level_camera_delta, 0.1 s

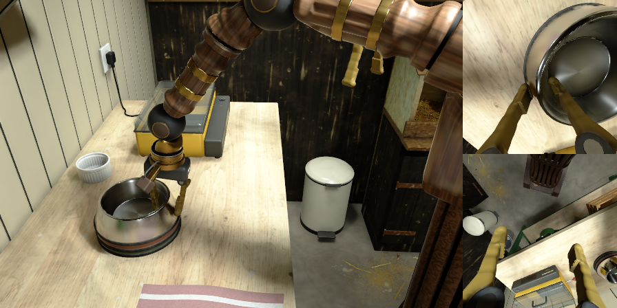R 299 304 833, 0 100 0, -75 0 -66, 100. L -145 533 648, -9 100 1, -99 -9 13, 27. Camera 600, -1 53 85, 100 1 0

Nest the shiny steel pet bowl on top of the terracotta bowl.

R499501500 L500504500500500500473
